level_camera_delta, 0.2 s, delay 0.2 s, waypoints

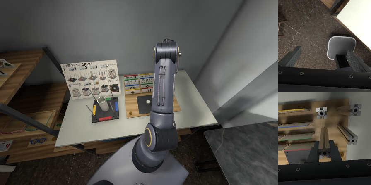R 190 576 672, 0 100 0, 99 0 14, 22. L -548 427 36, 0 100 0, 74 0 67, 110. Base. Head -42 52. Camera 1601, 0 79 61, 100 0 0

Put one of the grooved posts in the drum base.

R460450470500500500490 L500500500500500500500 B500500500 E502499
